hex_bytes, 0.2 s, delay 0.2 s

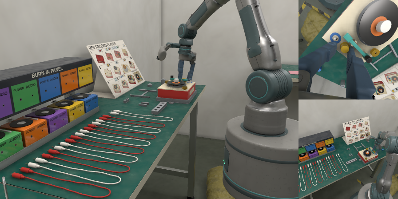R 168 302 1387, -10 99 -3, -98 -11 -16, 33. Base. Camera 382, 0 29 96, 100 1 0

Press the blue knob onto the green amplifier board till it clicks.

7D17FA71F80380A7D6A37800800800
